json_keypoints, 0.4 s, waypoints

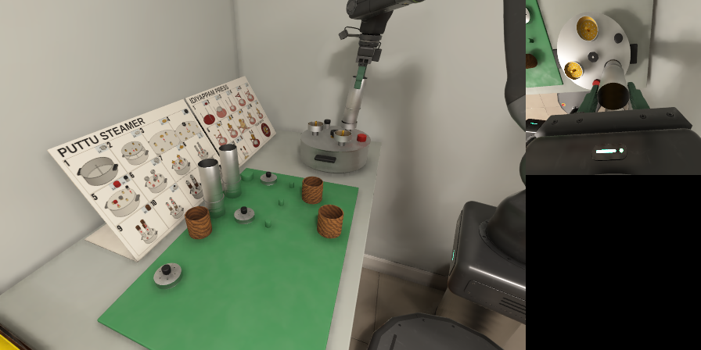R 553 -353 273, 10 2 -99, 23 -97 1, 52. Base. Camera 254 604 468, 53 -68 -50, -80 -59 -4
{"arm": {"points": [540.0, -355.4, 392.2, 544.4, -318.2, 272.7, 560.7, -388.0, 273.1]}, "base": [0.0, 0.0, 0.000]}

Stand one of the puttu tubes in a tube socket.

{"arm": {"points": [561.5, -349.8, 384.9, 557.1, -319.9, 264.8, 570.8, -380.0, 265.1]}, "base": [0.0, -0.1, 0.000]}
